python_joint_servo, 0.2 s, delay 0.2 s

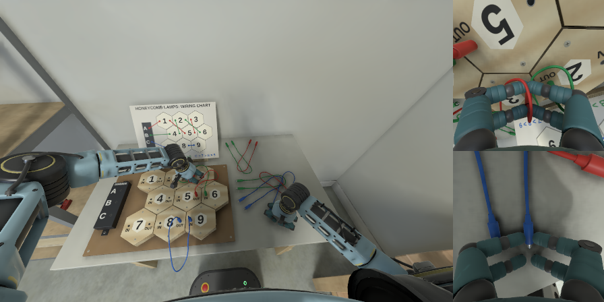R joints -8 39 -23 115 32 -90 160, 325 -246 -8, -1 0 -100, -60 -80 0, 8, tips 19 -11 109, 19 13 109, -19 11 109, -19 -11 109. L joints 82 31 -114 85 -105 50 123, 532 124 53, 22 -10 -97, 49 87 3, 0, tips 19 4 110, 19 -6 111, -19 -8 107, -19 8 107. Torso joints 773. Base. Head -5 48. Camera 127 -7 672, 67 -6 -74, -9 -100 0
right.servo_j([-0.142, 0.681, -0.404, 2.012, 0.552, -1.564, 2.788])
right.gripper.move(0.008)
right.move_thumb(0.019, -0.011, 0.109)
right.move_index(0.019, 0.013, 0.109)
right.move_middle(-0.019, 0.011, 0.109)
right.move_ring(-0.019, -0.011, 0.109)
left.servo_j([1.423, 0.534, -1.983, 1.476, -1.836, 0.879, 2.142])
left.gripper.move(0.000)
left.move_thumb(0.019, 0.004, 0.110)
left.move_index(0.019, -0.006, 0.111)
left.move_middle(-0.019, -0.008, 0.107)
left.move_ring(-0.019, 0.008, 0.107)
torso.move(0.773)
base.move(0.000, 0.000, 0.000)
head.move(-0.087, 0.837)

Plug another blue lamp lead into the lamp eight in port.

right.servo_j([-0.140, 0.680, -0.404, 2.007, 0.554, -1.564, 2.785])
right.gripper.move(0.007)
right.move_index(0.019, 0.012, 0.108)
right.move_middle(-0.019, 0.008, 0.108)
right.move_ring(-0.019, -0.008, 0.108)
left.servo_j([1.422, 0.532, -1.983, 1.472, -1.827, 0.889, 2.134])
left.move_thumb(0.019, 0.000, 0.107)
left.move_index(0.019, 0.000, 0.106)
left.move_middle(-0.019, -0.004, 0.107)
left.move_ring(-0.019, 0.004, 0.107)
torso.move(0.771)
